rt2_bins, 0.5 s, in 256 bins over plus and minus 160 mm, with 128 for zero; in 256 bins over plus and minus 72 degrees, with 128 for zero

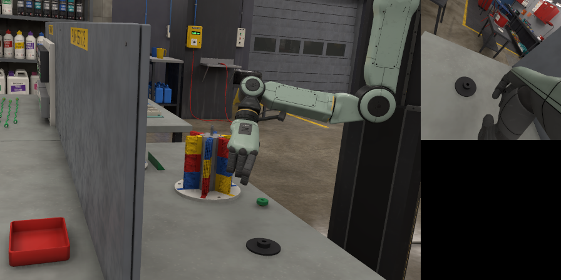R 347 -237 135, 1 -4 -100, 89 45 -1, 24, tips 22 27 129, 22 88 131, 8 52 88, -13 48 79. Base. Camera 1351 322 510, -81 -55 -23, -57 82 7

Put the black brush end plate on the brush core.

0 167 194 84 131 130 153 197 128 129 128 128 126 127 128 128 128 128 128 128 128 128 128
